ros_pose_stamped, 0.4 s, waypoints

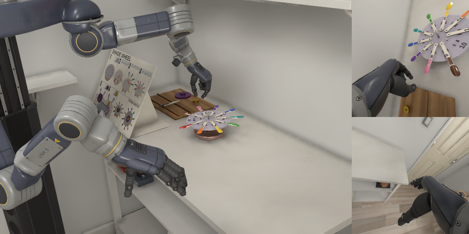R 568 -68 1009, 1 13 -99, 77 63 9, 96, tips 15 -12 123, 21 106 124, 4 106 125, -13 107 122, -28 104 102. L 180 681 901, -22 6 -97, -93 -30 19, 6, tips 15 -32 124, 16 -62 125, 6 -43 74, -10 -40 66, -21 -39 60. Base. Camera 1067 -600 1496, -57 71 -41, 80 60 -7
right_pose: {position: {x: 0.5679, y: -0.0682, z: 1.0093}, orientation: {x: -0.425, y: -0.903, z: -0.059, w: 0.023}}
right_gripper: {position: 0.0960}
right_thumb: {thumb_x: 0.0149, thumb_y: -0.0120, thumb_z: 0.1231}
right_index: {index_x: 0.0211, index_y: 0.1056, index_z: 0.1242}
right_middle: {middle_x: 0.0039, middle_y: 0.1063, middle_z: 0.1253}
right_ring: {ring_x: -0.0126, ring_y: 0.1067, ring_z: 0.1216}
right_little: {little_x: -0.0281, little_y: 0.1044, little_z: 0.1022}
left_pose: {position: {x: 0.1804, y: 0.6806, z: 0.9010}, orientation: {x: 0.800, y: -0.589, z: -0.107, w: 0.040}}
left_gripper: {position: 0.0058}
left_thumb: {thumb_x: 0.0146, thumb_y: -0.0318, thumb_z: 0.1245}
left_index: {index_x: 0.0159, index_y: -0.0616, index_z: 0.1250}
left_middle: {middle_x: 0.0063, middle_y: -0.0435, middle_z: 0.0744}
left_ring: {ring_x: -0.0099, ring_y: -0.0400, ring_z: 0.0657}
left_little: {little_x: -0.0212, little_y: -0.0388, little_z: 0.0597}
base: {forward: 0.0000, left: 0.0000, turn_left: 0.000}

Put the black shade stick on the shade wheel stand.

right_pose: {position: {x: 0.5680, y: -0.0684, z: 1.0093}, orientation: {x: -0.425, y: -0.903, z: -0.059, w: 0.023}}
left_pose: {position: {x: 0.1665, y: 0.6813, z: 0.8952}, orientation: {x: 0.651, y: -0.750, z: -0.114, w: 0.017}}
left_gripper: {position: 0.0059}
left_thumb: {thumb_x: 0.0147, thumb_y: -0.0324, thumb_z: 0.1241}
left_index: {index_x: 0.0159, index_y: -0.0608, index_z: 0.1254}
left_middle: {middle_x: 0.0063, middle_y: -0.0434, middle_z: 0.0741}
left_ring: {ring_x: -0.0103, ring_y: -0.0401, ring_z: 0.0652}
left_little: {little_x: -0.0209, little_y: -0.0388, little_z: 0.0597}
